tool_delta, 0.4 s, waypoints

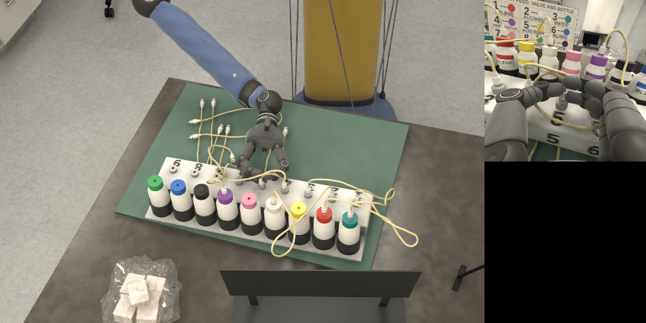R -69 1444 1139, -13 11 -99, -99 -9 12, 0, tips 0 -13 159, 15 5 159, -15 11 161. Base. Camera 1548, -6 77 64, 100 8 0

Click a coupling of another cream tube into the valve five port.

R496500501500500500500t500513492i500493495m500486493 B500500500
